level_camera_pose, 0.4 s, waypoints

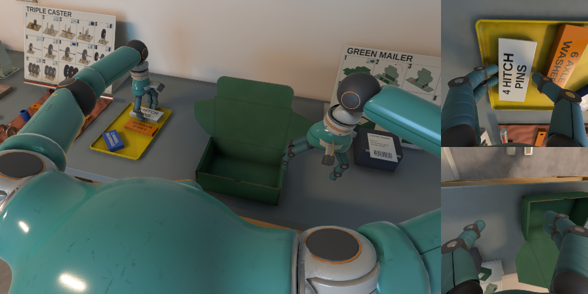R 226 521 487, -12 99 12, -96 -15 24, 100, tips 0 -59 145, 12 58 147, -12 58 146. L -260 664 897, -1 100 1, -33 0 -95, 57, tips 0 39 146, 12 -35 147, -12 -36 147. Base. Camera 1551, 1 68 73, 100 -2 0
R556630372488599512404485524100t500500500i500500500m500500500 L435666474499600501467500405057t500500500i500500500m500500500 B500500500

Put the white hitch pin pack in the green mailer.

Rt500499500 L435667474500600500468500405035t500491499i500506500m500506500
